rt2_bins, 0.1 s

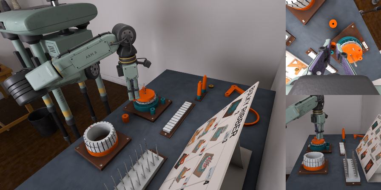R 564 -20 132, 1 -2 -100, -76 65 -1, 13. Base. Camera 983 -438 516, -55 62 -55, 79 60 -11

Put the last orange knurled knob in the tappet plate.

0 119 143 132 127 128 143 240 128 128 128
